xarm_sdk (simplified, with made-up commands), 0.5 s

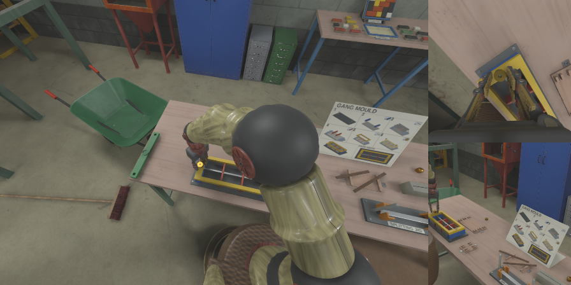R 364 390 97, 0 0 -100, 89 -46 0, 37. Base. Camera 41 217 876, 51 16 -85, 30 -95 0
arm.set_servo_cartesian([364.4, 390.0, 97.2, -179.9, 0.0, 62.3])
arm.set_gripper_position(240)
base.move(0.0, 0.0, 0.0)

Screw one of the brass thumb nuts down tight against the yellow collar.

arm.set_servo_cartesian([365.2, 389.9, 96.7, -179.8, 0.1, 109.4])
base.move(-0.1, 0.1, 0.0)
